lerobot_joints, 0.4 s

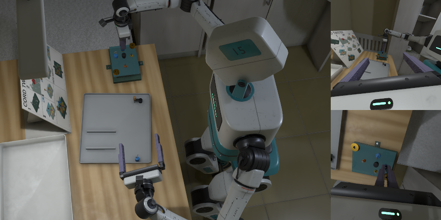R joints 80 69 -75 83 -94 95 4, 472 -477 83, 0 0 -100, 16 -99 0, 8. L joints 30 45 -14 105 -53 72 -37, 438 108 259, 2 -99 -10, -94 -6 33, 128. Torso joints 308. Base. Camera 491 847 1814, -9 -49 -87, -99 10 5
{"right_j1.pos": 80.0, "right_j2.pos": 69.2, "right_j3.pos": -74.8, "right_j4.pos": 82.9, "right_j5.pos": -94.3, "right_j6.pos": 95.4, "right_j7.pos": 3.9, "right_grip.pos": 7, "left_j1.pos": 30.5, "left_j2.pos": 44.8, "left_j3.pos": -14.2, "left_j4.pos": 104.8, "left_j5.pos": -53.3, "left_j6.pos": 71.7, "left_j7.pos": -37.0, "left_grip.pos": 100, "t1.pos": 308.5, "forward.pos": 0.0, "left.pos": 0.0, "turn_left.pos": 0.0}

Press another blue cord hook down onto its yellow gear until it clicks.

{"right_j1.pos": 79.2, "right_j2.pos": 69.1, "right_j3.pos": -75.1, "right_j4.pos": 82.7, "right_j5.pos": -94.4, "right_j6.pos": 94.4, "right_j7.pos": 3.8, "right_grip.pos": 7, "left_j1.pos": 30.6, "left_j2.pos": 44.7, "left_j3.pos": -14.3, "left_j4.pos": 104.7, "left_j5.pos": -53.3, "left_j6.pos": 71.7, "left_j7.pos": -37.0, "left_grip.pos": 100, "t1.pos": 308.5, "forward.pos": -0.1, "left.pos": 0.0, "turn_left.pos": 0.0}
